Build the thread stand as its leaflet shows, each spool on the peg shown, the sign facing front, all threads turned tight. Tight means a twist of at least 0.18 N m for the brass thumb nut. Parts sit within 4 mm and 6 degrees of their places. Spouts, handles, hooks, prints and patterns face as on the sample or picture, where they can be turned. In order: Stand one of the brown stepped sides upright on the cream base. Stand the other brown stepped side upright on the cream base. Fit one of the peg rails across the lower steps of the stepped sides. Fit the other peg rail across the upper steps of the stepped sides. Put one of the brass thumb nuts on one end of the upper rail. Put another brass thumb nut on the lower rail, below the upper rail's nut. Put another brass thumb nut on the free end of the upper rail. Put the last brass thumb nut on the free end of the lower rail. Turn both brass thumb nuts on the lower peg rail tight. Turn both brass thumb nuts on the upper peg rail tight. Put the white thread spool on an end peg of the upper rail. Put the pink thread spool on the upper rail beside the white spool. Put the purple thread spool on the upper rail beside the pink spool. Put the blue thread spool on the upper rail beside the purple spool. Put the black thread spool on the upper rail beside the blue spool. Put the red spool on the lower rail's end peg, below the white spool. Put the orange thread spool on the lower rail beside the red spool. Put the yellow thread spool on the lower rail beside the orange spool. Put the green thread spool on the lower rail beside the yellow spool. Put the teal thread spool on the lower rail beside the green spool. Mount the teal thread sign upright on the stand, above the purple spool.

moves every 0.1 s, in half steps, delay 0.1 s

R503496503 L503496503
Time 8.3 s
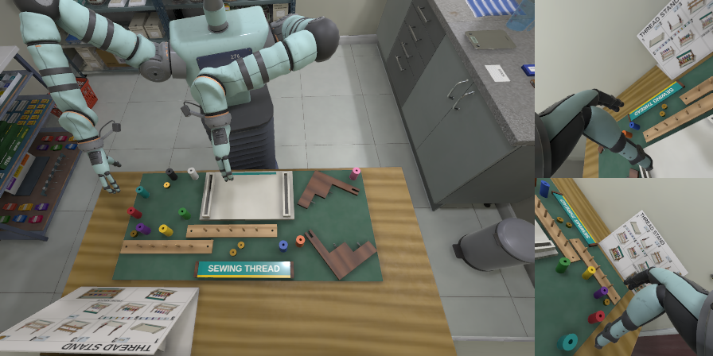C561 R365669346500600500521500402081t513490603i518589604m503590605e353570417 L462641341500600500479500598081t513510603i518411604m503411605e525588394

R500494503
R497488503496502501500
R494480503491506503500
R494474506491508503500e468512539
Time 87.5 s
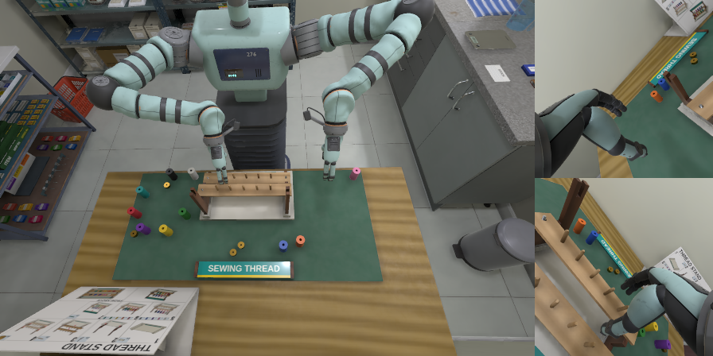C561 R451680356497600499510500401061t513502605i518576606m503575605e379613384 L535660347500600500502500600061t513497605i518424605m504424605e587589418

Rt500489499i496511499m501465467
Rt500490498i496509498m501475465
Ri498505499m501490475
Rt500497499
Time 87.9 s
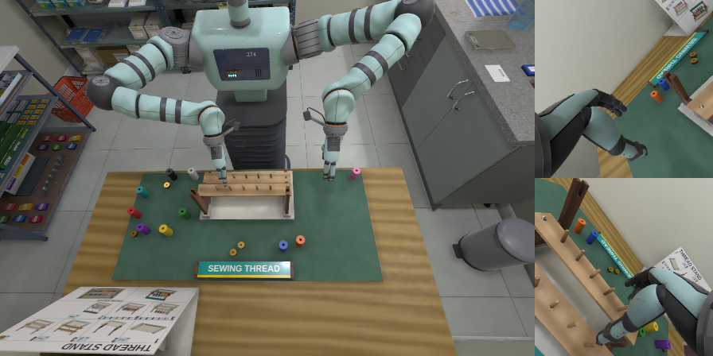C561 R451681356497600500510500401059t513492604i513588604m505538571e379613384 L535660347500600500502500600061t513497605i518424605m504424605e587589418

Rm500500494
hold
hold
R454494516501492499500t500511501i499495501
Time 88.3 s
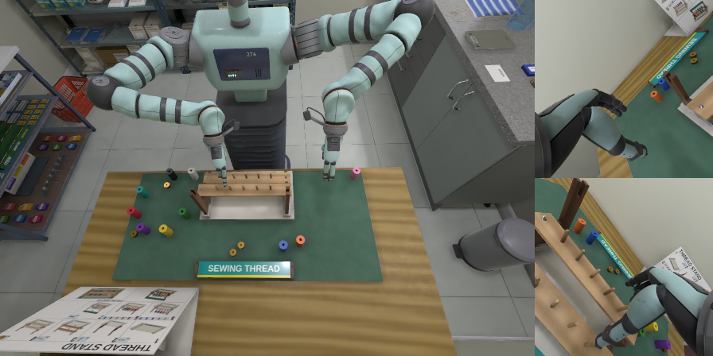C561 R451680356497600500510500401061t512489603i513589604m505537562e379613384 L535660347500600500502500600061t513497605i518424605m504424605e587589418

R410492528501484499500t500516502i499490502
R395500529499482499500t500516501i500489501
R392512526499484499500t500512500i500487500
R395522520501484499500t500504500i500489500
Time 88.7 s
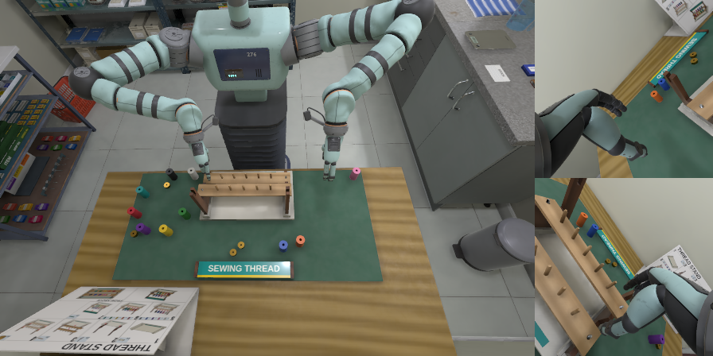C561 R433681361499600499521499402040t513504605i513578606m505537562e361614395 L535660347500600500502500600061t513497605i518424605m504424605e587589418

R399528513503482500500t500503500i500496500
R402534510501484501500t500502500i500499500e444496589
R404538509500484500500t501509500i501494500m500500499e457492582
R404540509500484500500t501500500i500499500m501500500
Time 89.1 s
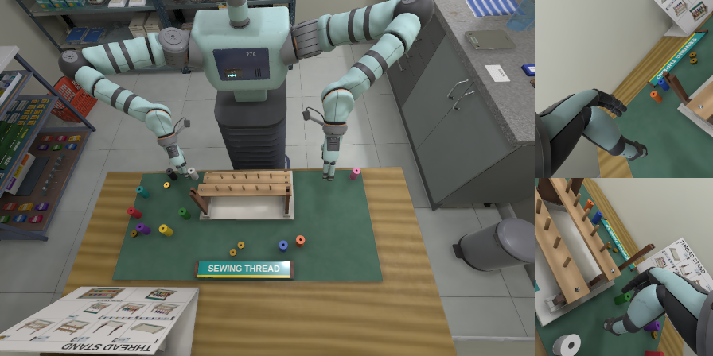C561 R411688364499600500534500406033t513509604i513571605m505537562e344615416 L535660347500600500502500600061t513497605i518424605m504424605e587589418

R405544511500484500500t501508499i501490499m500500499
R409550509501484499500t500497500i500501500m500500501
R415552507501486499500
R429554504500490500500
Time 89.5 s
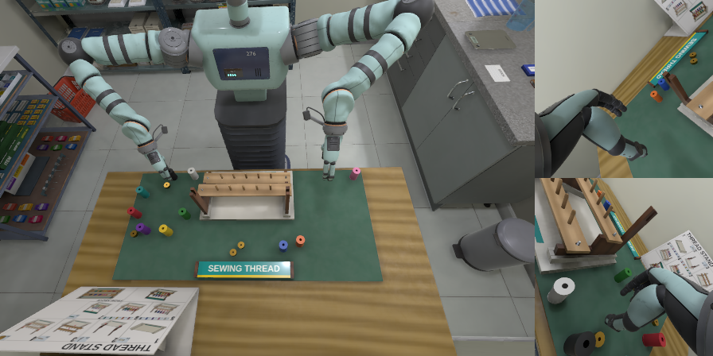C561 R390699365500600500545500411026t513513604i513566605m505537562e339614431 L535660347500600500502500600061t513497605i518424605m504424605e586589418

R449556504500492500500
R472546505500494500500
R489534503
R497516503
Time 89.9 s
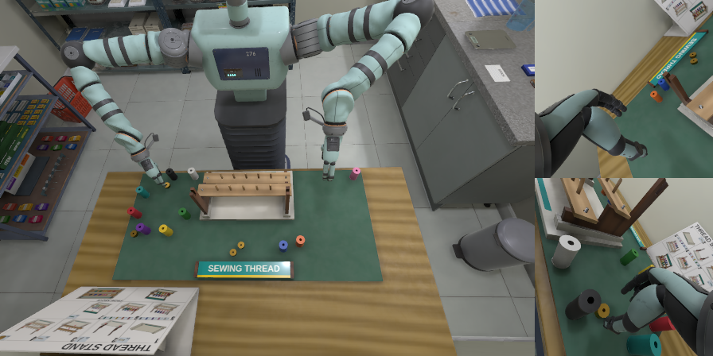C561 R380711366501600500549500413030t513510605i513569605m505537563e338617431 L534660347500600500502500600061t513497605i518424605m504424605e586589418

R501502501
hold
hold
hold
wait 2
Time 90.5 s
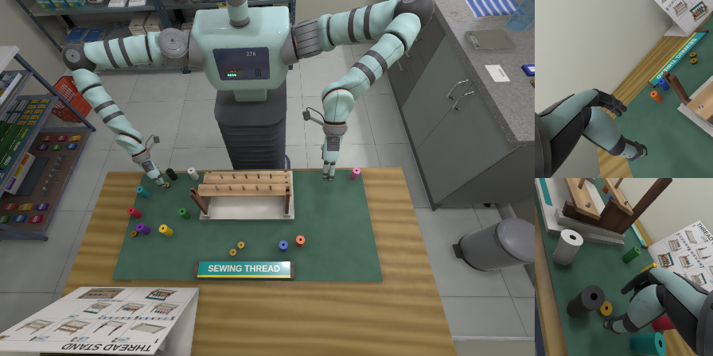C561 R380712366500600500549500413030t513510605i513569605m505537563e338618430 L535660347500600500502500600061t513497605i518424605m504424605e586589418

R503496500
hold
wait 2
R503516503t500506500i500495500
R503534503497500500500t500512500i500489500
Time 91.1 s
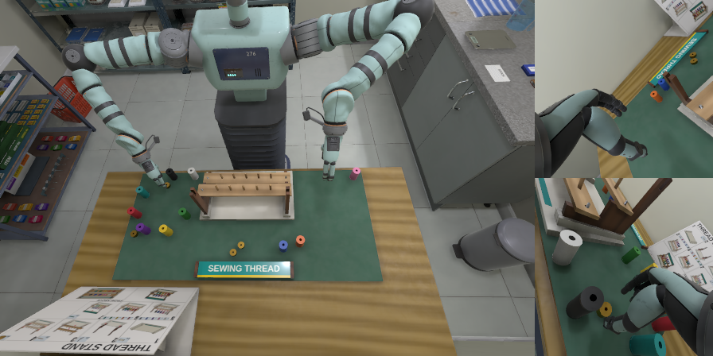C561 R380712366500600500549500413030t513510605i513569605m505537563e338618430 L535660347500600500502500600061t513497605i518424605m504424605e586589418

R501536501t500512500i500488500
R500530500t500511500i500488500
R501520501t500502499i500497499
R500508503t500506498i501493498m500500498
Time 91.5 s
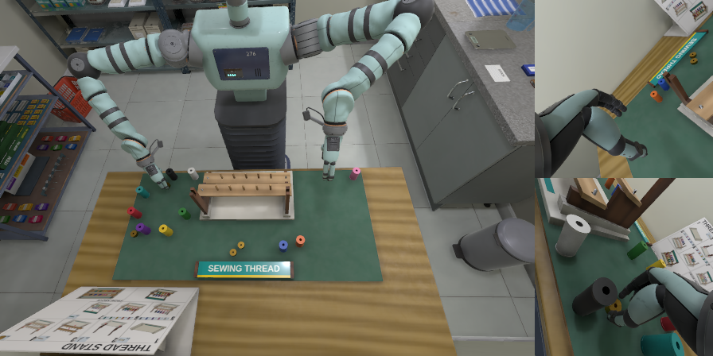C561 R380720366500600499550499413013t513521605i513557606m505537563e338625429 L534660347500600500502500600061t513497605i518424605m504424605e586589418

R500502503t500507498i501493498m500500497
R501500501t500508498i501491498
Rt501509498i501491498m500500497
Rt501510498i501490498m500500497
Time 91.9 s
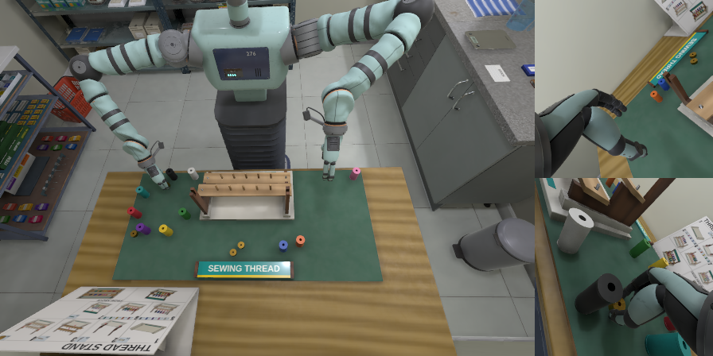C561 R380722366500600499549499413011t513522604i513555605m505537560e338627429 L535660347500600500502500600061t513497605i518424605m504424605e586589418

Rt501511497i501490497
Rt501513497i501488497m500500497
R501494501t502515496i502487496
R500478503i502486496m500500498
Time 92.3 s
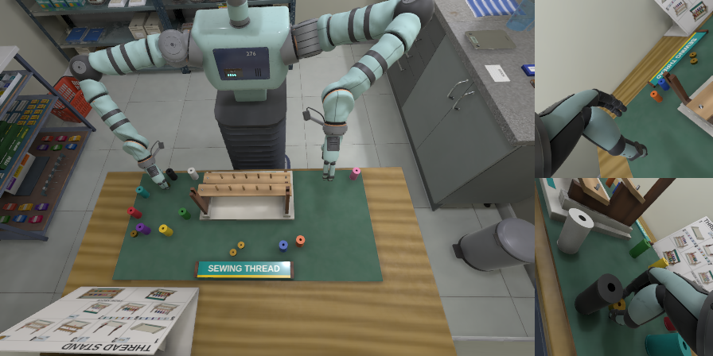C561 R380722366500600499549499413010t513523604i513554605m505537557e338627429 L535660347500600500502500600061t513497605i518424605m504424605e586589418

R503456503500498500500t502517495i502484494m500500498
R513434502501494501500
R528420498501488501500t503519494i503482493
R551418496500476500500e517436481
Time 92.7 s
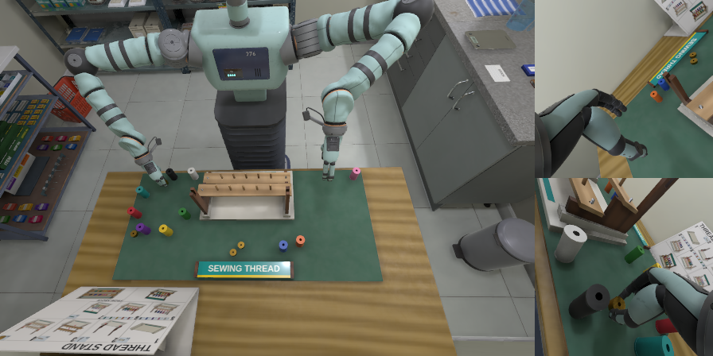C561 R381713365500600499551500414010t513523604i513554605m505537554e338619430 L534660347500600500502500600061t513497605i518424605m504424605e586589418

R570426492500468500500m500501499
R585438488500460500500
R594450485501454499500
R597458480501454499500
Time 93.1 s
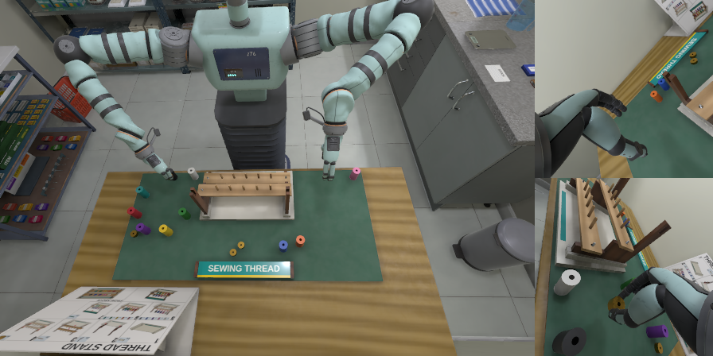C561 R395697363500600499570500428010t513523604i514553605m505538554e342608424 L535660347500600500502500600061t513497605i518424605m504424605e586589418

R595462475500454500500
R590462467500454500500
R584466458500454500500
R572476454499460499500
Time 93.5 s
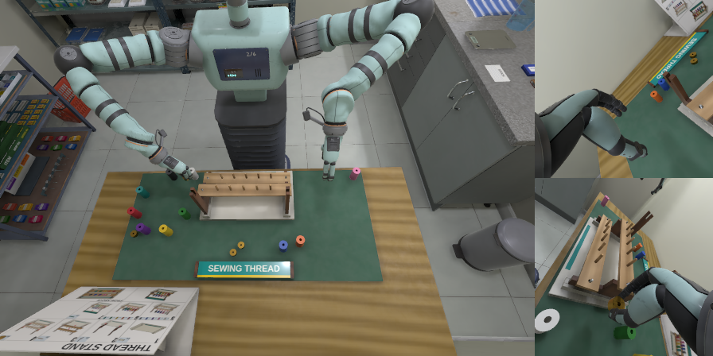C561 R416689357499600500590501457010t513523604i514553605m505538553e350609410 L535660347500600500502500600061t513497605i518424605m504424605e586589418

R556490457500468497500
R535506473500480497500
R514516489499490499500
R501510499
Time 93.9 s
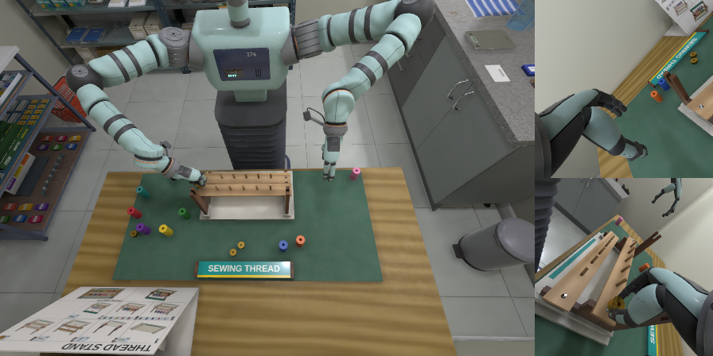C561 R428687348500600500598500481010t513523604i514553605m505538553e358615398 L535660347500600500502500600061t513497605i518424605m504424605e586589418

hold
R498498504
hold
hold
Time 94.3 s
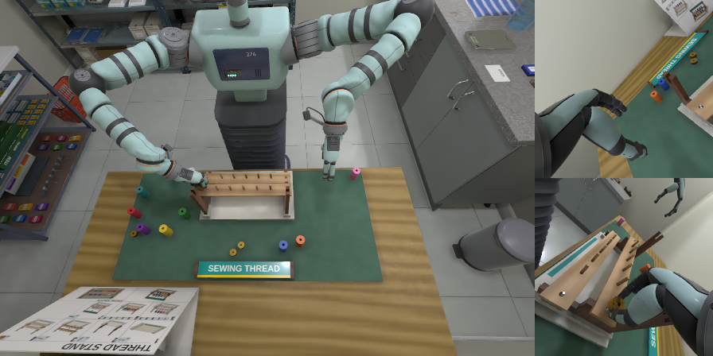C561 R429689347500600500598499483010t513523604i514553605m505538553e359617397 L535660347500600500502500600061t513497605i518424605m504424605e587589418

hold
hold
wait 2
R499498501
R497500500
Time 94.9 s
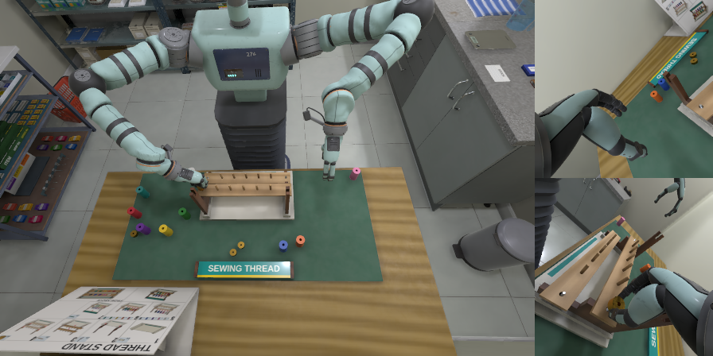C561 R429689347500600500598500482010t513523604i514553605m505538553e359617397 L535660347500600500502500600061t513497605i518424605m504424605e587589418

R497504500
R499506501
R500504503
R500504503e506500494
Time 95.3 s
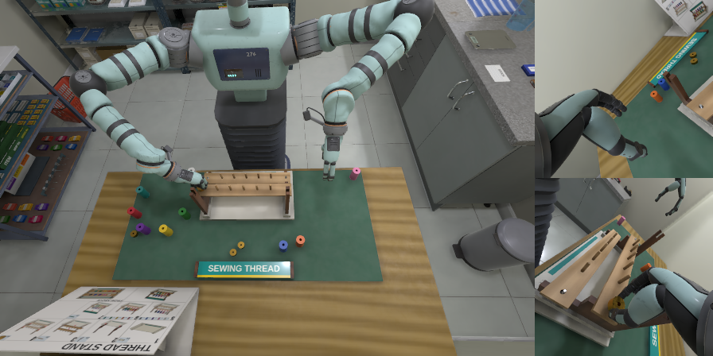C561 R428691347500600500598500482010t513523604i514553605m505538553e359618397 L535660347500600500502500600061t513497605i518424605m504424605e586589418

R500506503
R500506503
hold
hold
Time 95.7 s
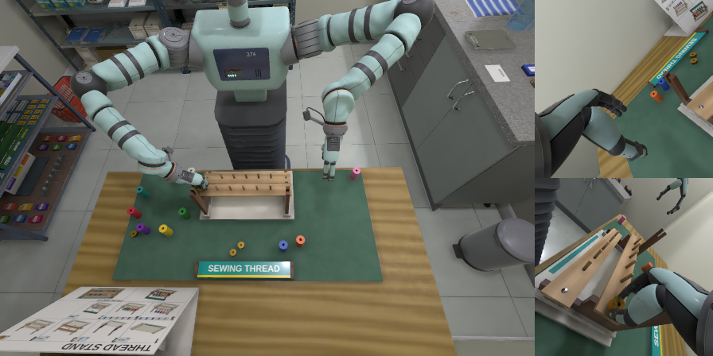C561 R428692347500600500598500482010t513523604i514554605m505538553e359618396 L535660347500600500502500600061t513497605i518424605m504424605e586589418

R500498503
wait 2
R500498503500502500500t502510498i501491498
R500496503t501500500i500499500
Rt500499500i500501500
R499496501500498500500t500499500i500501500
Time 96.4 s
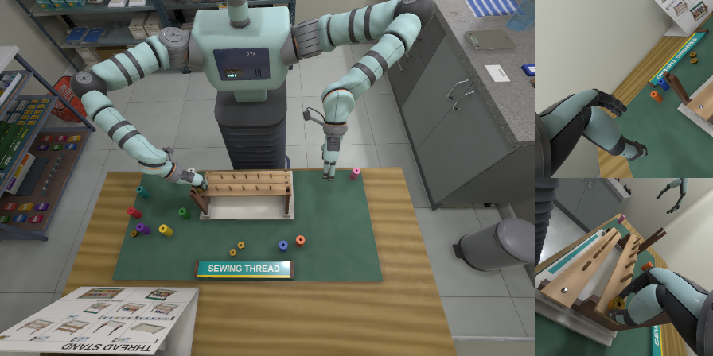C561 R428692347500600500598499482011t513522604i514554605m505538553e359618396 L535660347500600500502500600061t513497605i518424605m504424605e587589418

Rt500498500i500502500
Rt500497500i500502500
Rt500495500i500506500m500499503
Rt500496500m500500505
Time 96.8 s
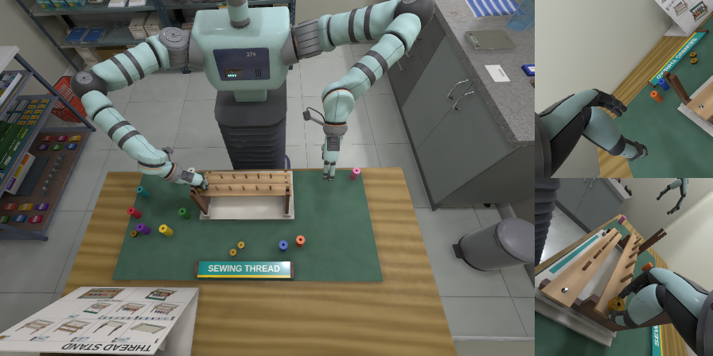C561 R428692347500600500598500482015t513520604i513557605m505538553e359618396 L535660347500600500502500600061t513497605i518424605m504424605e586589418

Rt500498500i499504500m500500505
R500492503t500499500i499502500m500500505
R500476503t500494500i499507500m500499504
R496454504500502500500t500493500i500507500m500500502
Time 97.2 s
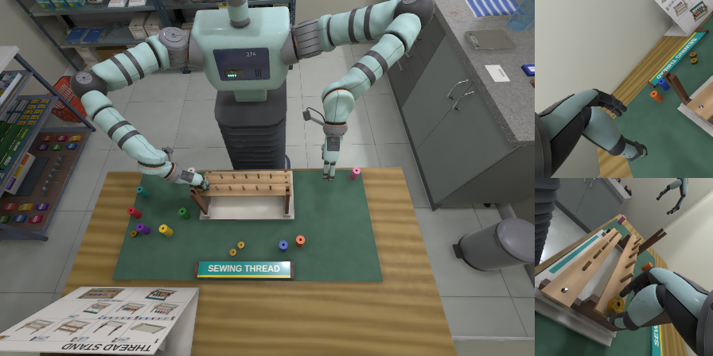C561 R428692347500600500598500482021t513517604i513562605m505538559e359618397 L535660347500600500502500600061t513497605i518424605m504424605e586589418

R483434508500506500500m500499502
R469422513500510500500
R444428520500518500500e465452556
R420444521500526500500
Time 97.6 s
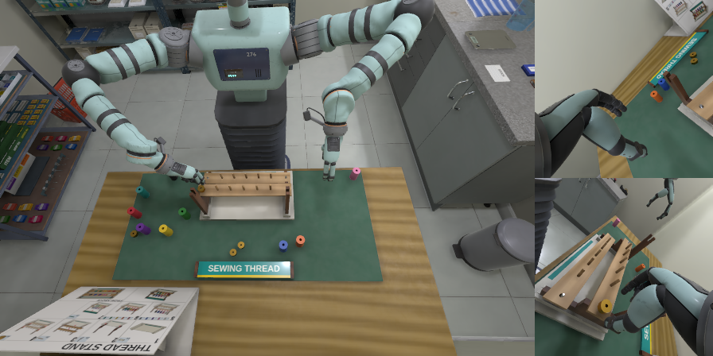C561 R425679348500600499598500478030t513510604i513569605m505536562e355611402 L535660347500600500502500600061t513497605i518424605m504424605e587589418

R405472511500534500500
R398498495501540501500
R402520475501542501500
R410532458500542500500
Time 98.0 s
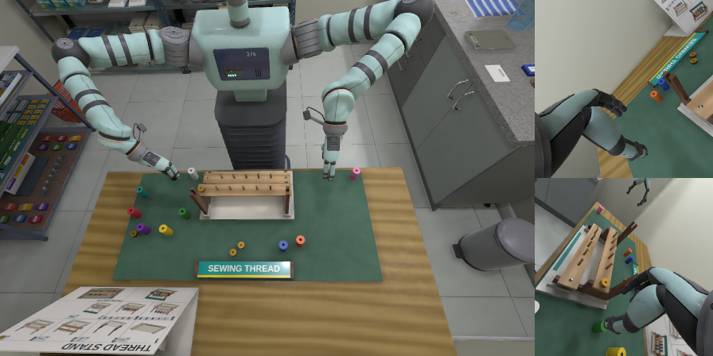C561 R405672350500600499589499454030t513510604i513569605m505536562e346606417 L535660347500600500502500600061t513497605i518424605m504424605e587589418

R419540450500540500500e499512496
R423544446501540501500e506514480
R428546442499540501500e511520471
R431550439499538501500
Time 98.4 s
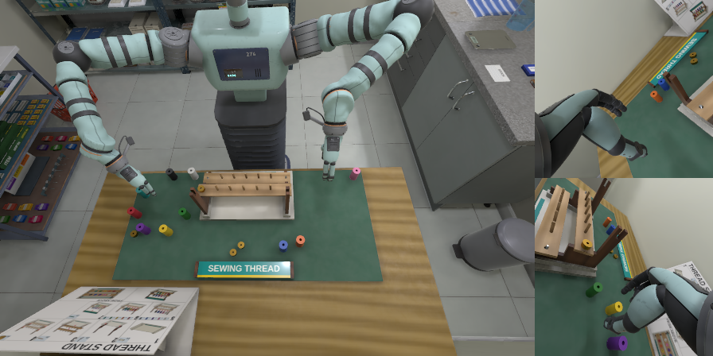C561 R386681339501600501570500429030t513510604i513569605m505536562e345609417 L535660347500600500502500600061t513497605i518424605m504424605e586589418

R432552438499536501500
R433554439499536501500
R436558442499536501500
R442562445497534503500
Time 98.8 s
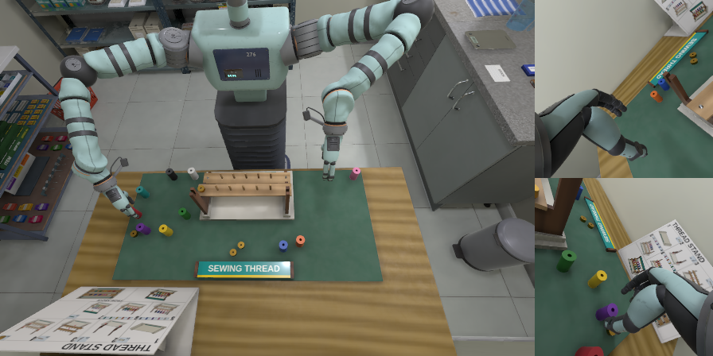C561 R370693325501600501548500412030t513510604i513569605m505536562e348616409 L535660347500600500502500600061t513497605i518424605m504424605e587589418

R453562454497528503500
R465558467499522501500
R481548483499512501500
R496534493499504501500
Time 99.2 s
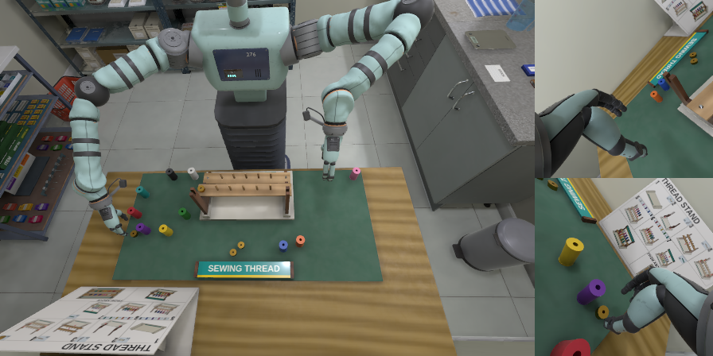C561 R359707315501600501527500404030t513510604i513569605m505536562e354629401 L535660347500600500502500600061t513497605i518424605m504424605e587589418

R501518499499502501500
hold
hold
hold
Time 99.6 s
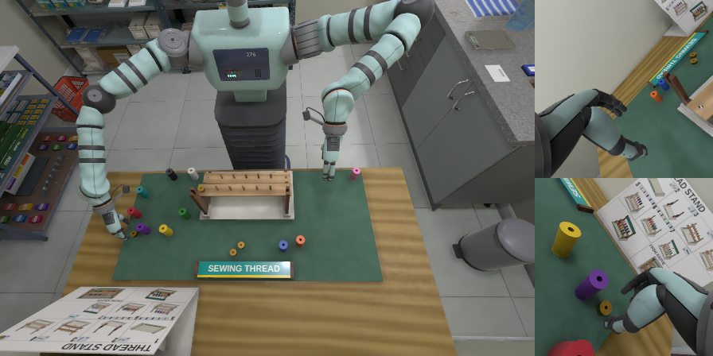C561 R358712314500600500525500403030t513510604i513569605m505536562e355633400 L535660347500600500502500600061t513497605i518424605m504424605e587589418

hold
hold
R503494503
hold
hold
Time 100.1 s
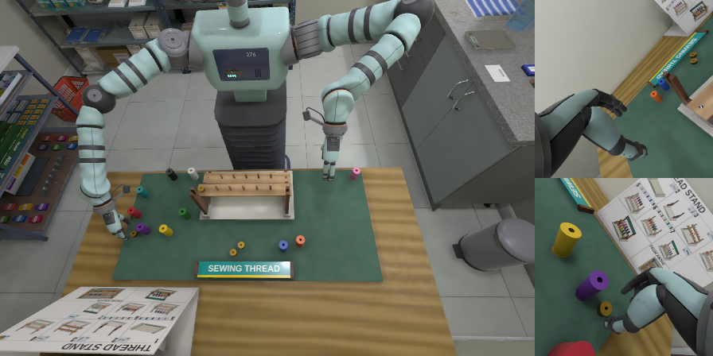C561 R358712314500600500525500403030t513510604i513569605m505536562e355633400 L535660347500600500502500600061t513497605i518424605m504424605e587589418

R501500501t500501500
R503516500t500507500i500494500
R503532500t500513500i500488500
R503536500i500488500
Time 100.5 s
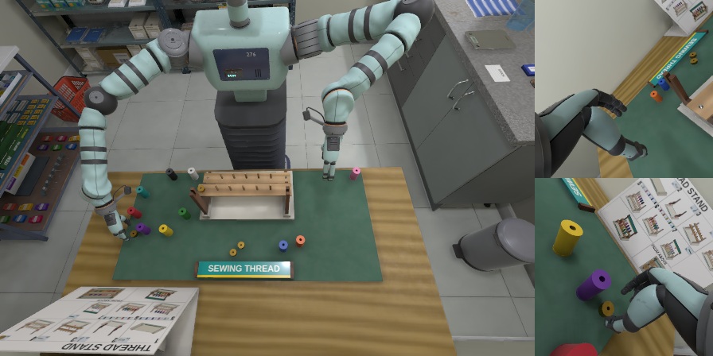C561 R358715314500600500525500403026t513513604i513566606m505536562e356634399 L535660347500600500502500600061t513497605i518424605m504424605e587589418

R503530500t500511500i500488500
R501520501t500503500i500494500
R500510503t500499500i500498500e506520503
Rt500506498i501492497m500500499e503514503
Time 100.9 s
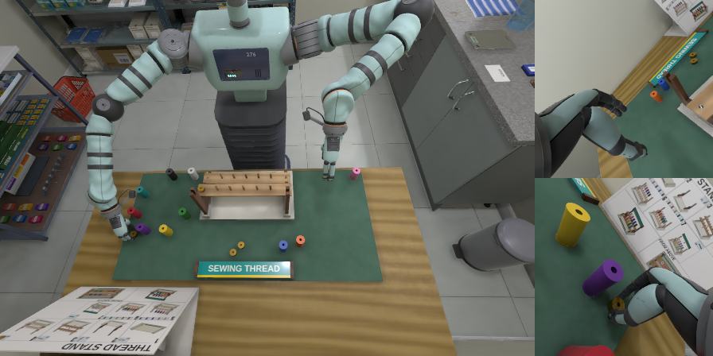C561 R358721313500600500525500403011t513522605i513555606m505536562e358641398 L535660347500600500502500600061t513497605i518424605m504424605e587589418

Rt501509498i502491497m500500498
Rt501512497i501489497m500500497
Rt501513497i501489497
Rt501513497i501488497m500500497
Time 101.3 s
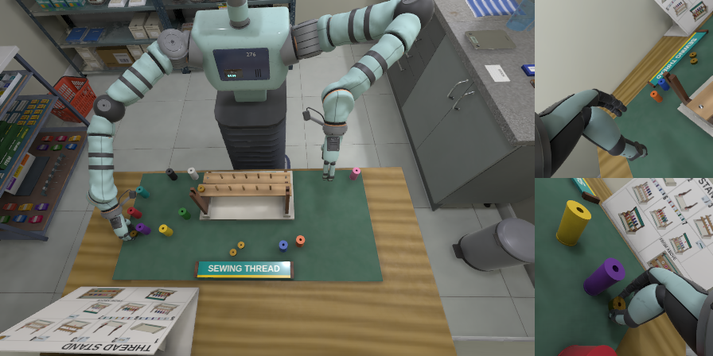C561 R358722313500600500525500403010t513522604i513554605m505536560e358642399 L535660347500600500502500600061t513497605i518424605m504424605e587589418

Rt501514496i502487496
R500494503t502515496i503486496m500500497
R501478504t502516495i503485495
R501456504t502517495i503484494m500500498
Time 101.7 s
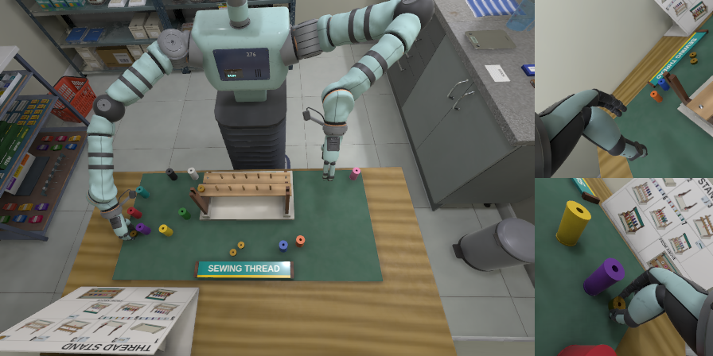C561 R358721313500600500525500403009t513523604i513554606m505536557e358642399 L535660347500600500502500600061t513497605i518424605m504424605e587589418

R503434509499498501500t502518494i502483493m500500498
R511418514500496500500t502519494i502482493
R522412526500492500500
R532414539500488500500i502482493m500501498
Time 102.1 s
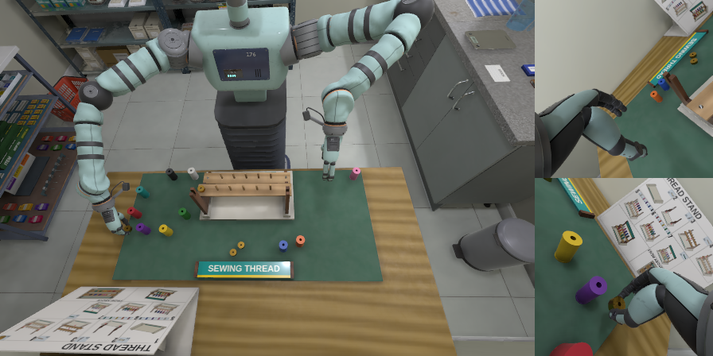C561 R360706315500600499527499404009t512523604i514553605m505536555e353631402 L534660347500600500502500600061t513497605i518424605m504424605e587589418

R544426552503484500500e477432536
R557444565503478500500e481444538
R563464572501476499500e479460542
R568480577501474499500e484468538
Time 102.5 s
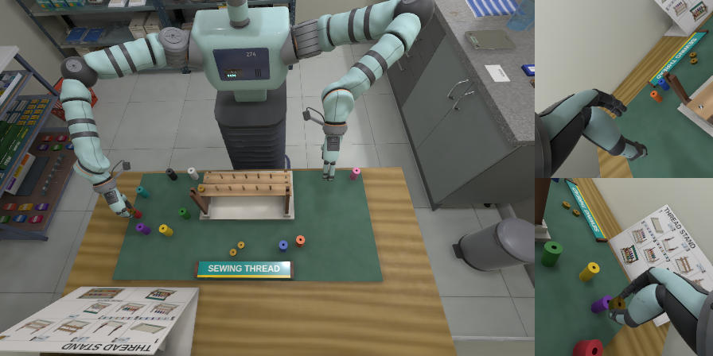C561 R370693327499600499540500408010t512523604i513553605m505537553e348616411 L535660347500600500502500600061t513497605i518424605m504424605e586589418

R570488577501474499500
R573492574501474499500
R579492568501472499500
R582494566503472500500
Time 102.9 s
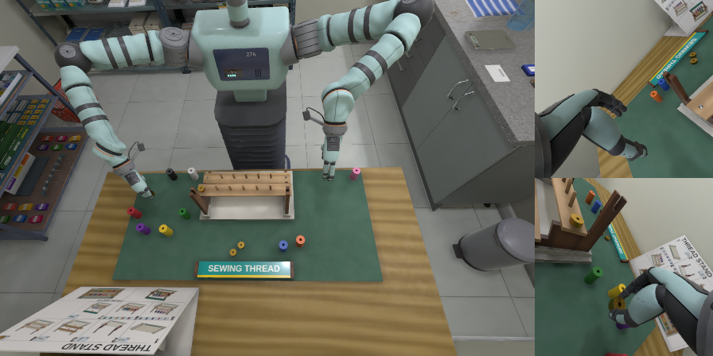C561 R385691343500600499557499418010t512523604i513553605m505537553e344610418 L535660347500600500502500600061t513497605i518424605m504424605e586589418

R585494560503472500500
R589494553500472500500
R595496547500474500500
R594498543501474499500e524496461
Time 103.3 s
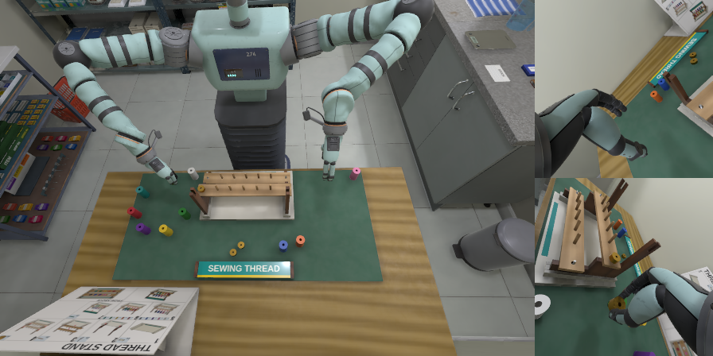C561 R404690355499600499573500431010t512523604i513553605m505537553e345608418 L535660347500600500502500600061t513497605i518424605m504424605e586589418

R592504539501474499500
R588514537500476500500
R570528530501482499500
R548538521501488499500t504520494i503482494
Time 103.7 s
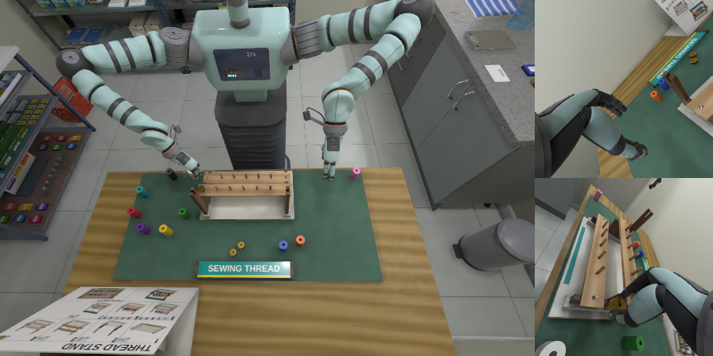C561 R424693363499600500584501446010t512523604i513553605m505537553e350609409 L535660347500600500502500600061t513497605i518424605m504424605e586589418

R525536512499492499500
R508528506
R500514506
Rt501518494i503481493
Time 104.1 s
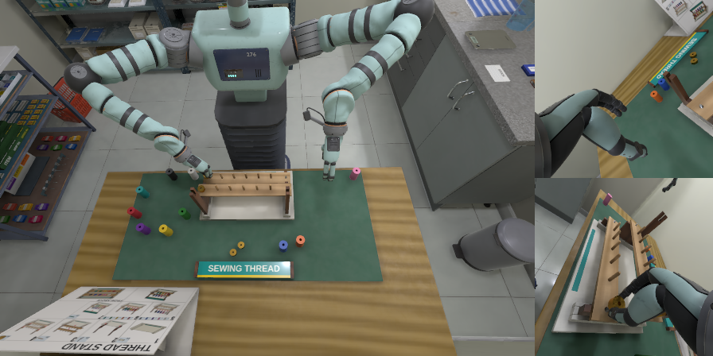C561 R429700365500600500587500450009t514524604i513554606m505537553e353616403 L535660347500600500502500600061t513497605i518424605m504424605e586589418

hold
hold
hold
R500498500
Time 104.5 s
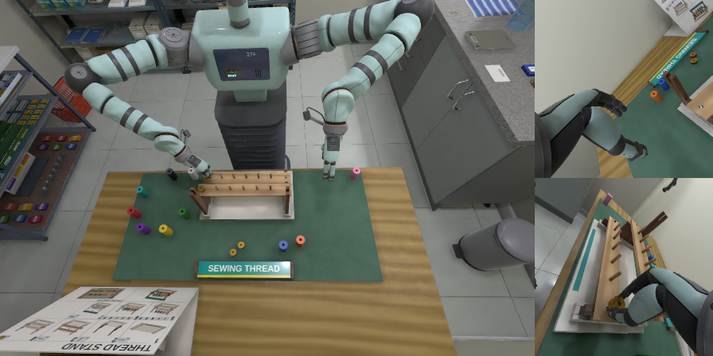C561 R429700365500600500586500450009t514524604i513554606m505537553e353616403 L535660347500600500502500600061t513497605i518424605m504424605e586589418

R499498501
hold
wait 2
R499498501
R497500503
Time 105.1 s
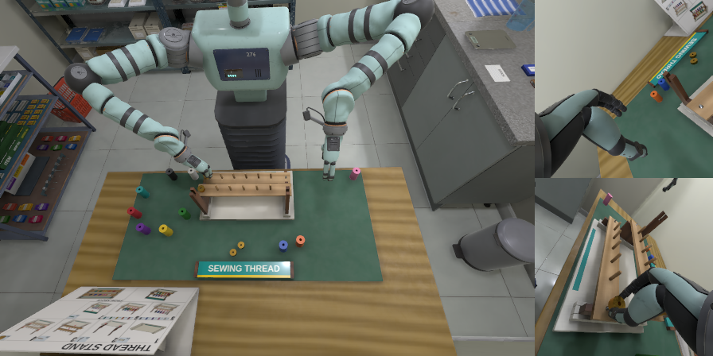C561 R429700365500600500586500450009t514524604i513554606m505537553e353616403 L535660347500600500502500600061t513497605i518424605m504424605e586589418

R497502503
R498504504
R500504503t500518494
R500504503
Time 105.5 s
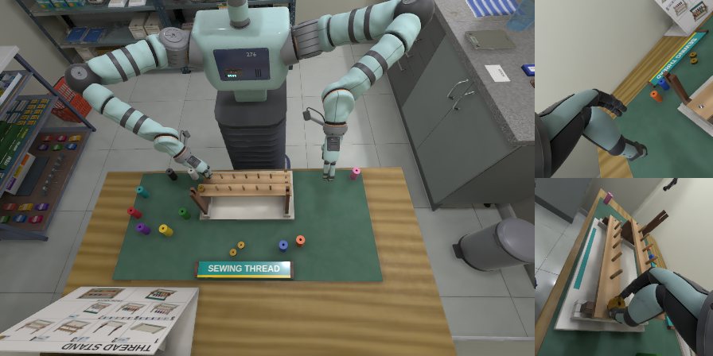C561 R428701365500600500586500450009t514524604i513554606m505537553e353617403 L535660347500600500502500600061t513497605i518424605m504424605e586589418

R500506503
R500506503
R500504503
hold
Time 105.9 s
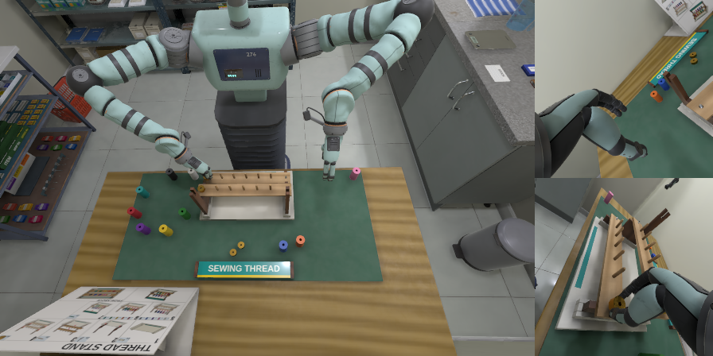C561 R428703365500600500586500450009t513524604i513554606m505537553e353619403 L535660347500600500502500600061t513497605i518424605m504424605e586589418

hold
R500498503500502500500t501514496i503485495
R499496501t500505499i501495499
Rt500499500i500501500
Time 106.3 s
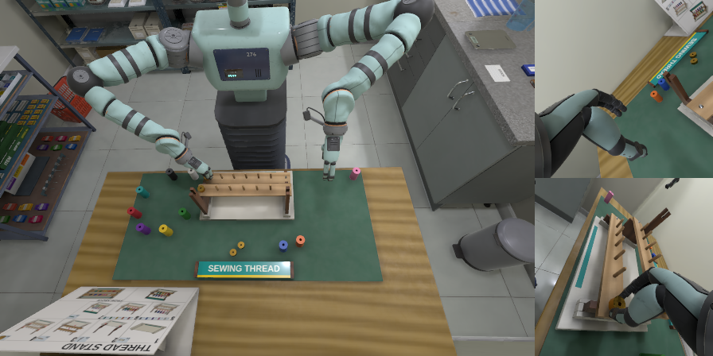C561 R428704365500600499586500449009t513524604i513554606m505537553e353619403 L535660347500600500502500600061t513497605i518424605m504424605e586589418

R500496503t500499500i499501500
R500496503500498500500t500498500i500502500
Rt500498500i500502500
Rt500495500i500505500m500500501
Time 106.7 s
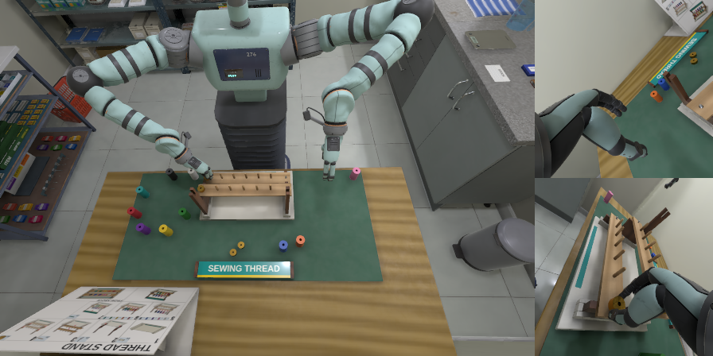C561 R428703365500600500586500450012t513522605i512557606m505537553e353619403 L535660347500600500502500600061t513497605i518424605m504424605e586589418

Rt500495500i500506500m500499505
Ri500504500m500499506
R501494501m500499506
R501482501m500500505
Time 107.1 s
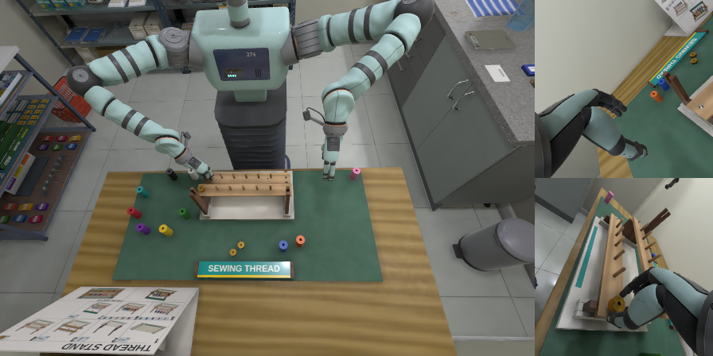C561 R428703365500600500586500450019t513517605i513562606m505536557e353619403 L535660347500600500502500600061t513497605i518424605m504424605e586589418

R500466503i500500499
R500452503
R500442503
R500448503m500500501
